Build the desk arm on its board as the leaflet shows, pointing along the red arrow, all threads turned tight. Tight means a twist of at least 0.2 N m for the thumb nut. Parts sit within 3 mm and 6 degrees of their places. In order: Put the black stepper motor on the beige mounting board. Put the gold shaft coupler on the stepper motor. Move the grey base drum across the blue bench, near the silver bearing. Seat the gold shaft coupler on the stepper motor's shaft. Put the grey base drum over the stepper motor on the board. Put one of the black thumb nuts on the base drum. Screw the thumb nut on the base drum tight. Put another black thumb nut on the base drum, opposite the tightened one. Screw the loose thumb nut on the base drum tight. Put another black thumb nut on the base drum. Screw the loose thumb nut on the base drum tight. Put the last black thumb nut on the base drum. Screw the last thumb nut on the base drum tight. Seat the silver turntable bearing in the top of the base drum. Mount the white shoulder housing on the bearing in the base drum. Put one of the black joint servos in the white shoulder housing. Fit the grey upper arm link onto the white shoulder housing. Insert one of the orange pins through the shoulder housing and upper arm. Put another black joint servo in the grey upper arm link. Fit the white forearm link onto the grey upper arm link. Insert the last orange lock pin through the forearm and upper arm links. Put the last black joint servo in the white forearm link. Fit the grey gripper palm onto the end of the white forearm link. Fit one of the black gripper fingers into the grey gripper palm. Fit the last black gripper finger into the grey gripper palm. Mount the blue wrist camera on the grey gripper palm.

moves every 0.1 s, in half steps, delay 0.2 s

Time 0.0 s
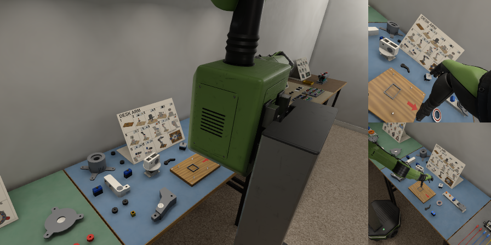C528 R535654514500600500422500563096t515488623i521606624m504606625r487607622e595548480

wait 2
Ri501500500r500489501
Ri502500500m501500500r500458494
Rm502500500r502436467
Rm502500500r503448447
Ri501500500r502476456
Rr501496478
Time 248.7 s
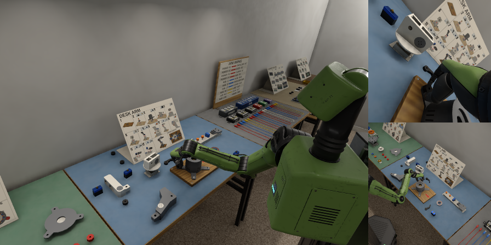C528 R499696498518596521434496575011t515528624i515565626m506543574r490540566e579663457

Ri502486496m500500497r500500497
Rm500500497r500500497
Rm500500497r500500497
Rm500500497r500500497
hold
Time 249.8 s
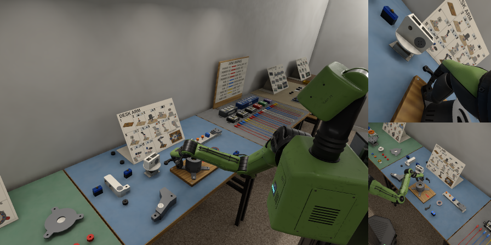C528 R499696499518596521434496575010t515529624i515564626m506544565r490541557e579663457

hold
Rt501506498i501494498m500499502r500499501
Rt500496500i500504500m500499503r500499502
Rt498495500i501505500m500499503r500499503
Rt493497500i507503500m500500503r500500503
Rt488502500i512498500r500500503
Rt486506500i514493500m500500502
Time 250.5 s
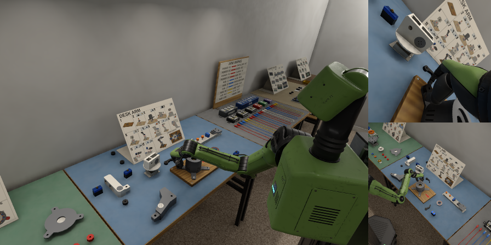C528 R499696498518596521434496575014t515527624i516567626m506544566r490541558e579663457

Rt490508500i509492500m500500502
Rt498509500i502491499r500500501
Rt506512499i495489497
Rt510513499i493487497m500500501
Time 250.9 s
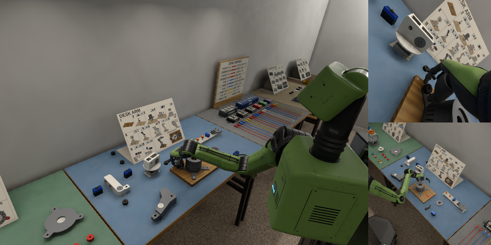C528 R499696498518596521434496575010t502529624i529564626m506544568r490541561e579663457

Rt511508499i494491497r500499501
Rt511507499
Rt512507498i494491496
Rt513508498i494491496
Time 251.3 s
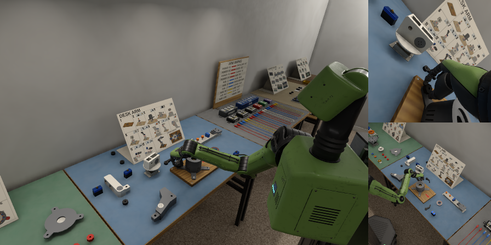C528 R499696498518596521434496575001t502535624i528558626m506544570r490540562e579663457

Rt514508498i493492496m500500501
Rt515509497i493491496
Rt516509497i493491496
Rt517510497r500500501
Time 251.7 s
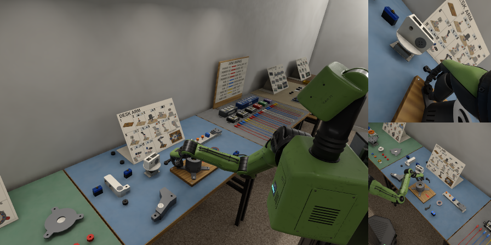C528 R499696498518596521434496575004t502533623i524560625m506544571r490540563e579663457

R506496502
Rt513497501i496503500
Rt513495501i496506500
Rt511495501
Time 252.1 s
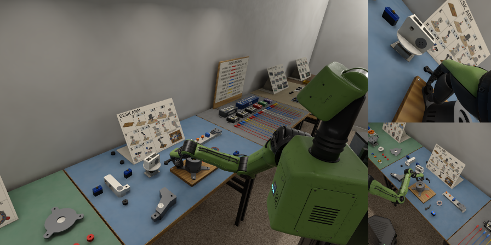C528 R498696498518596521433496574008t504530623i518562625m506544571r490540563e579663457

Rt498497500i503502500
Rt489500500i510499500
R498500500t484505500i514495500
Rt486508500i513493500
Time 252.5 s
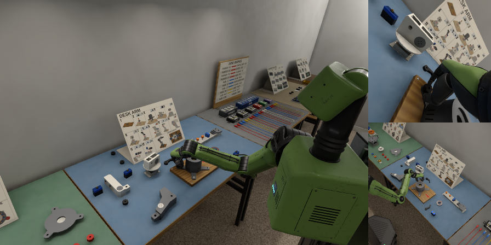C528 R499696498518596521434496575016t514525624i517568626m506544571r490540563e579663457

Rt494509500i506492499
Rt503511500i498490499
Rt509513499i493487497
Rt512508500
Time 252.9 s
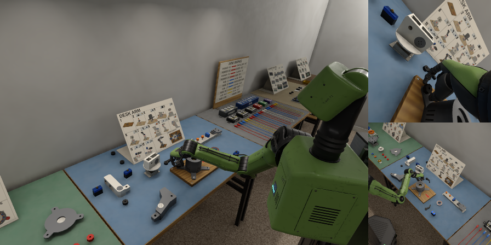C528 R499696498518596521434496575004t499533624i531560625m506544571r490540563e579663457

Rt511507499i495491497
Rt511507499i494491497
Rt512508498i494491496
Rt513508498i493491496
Rt514509497i493491496
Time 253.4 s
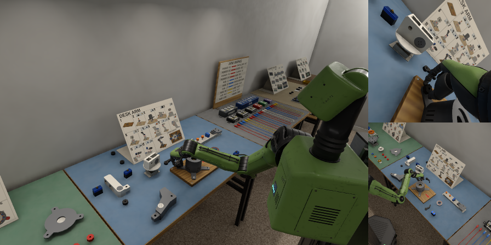C528 R499696498518596521434496575002t502534624i527559626m506544571r490540563e579663457

Rt515509497
Rt516510497i495490496
Rt516511497
R506496502t513511498
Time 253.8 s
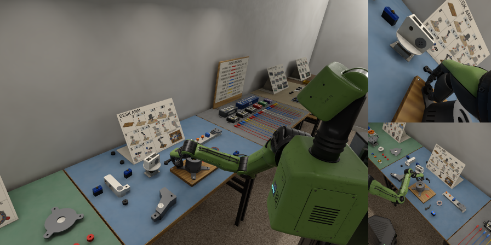C528 R499696498518596521434496575005t503532623i521561626m506544571r490540563e579663457

Rt514505499i498495498
Rt514497501i497503500
Rt514494501i497507500
Ri498504500
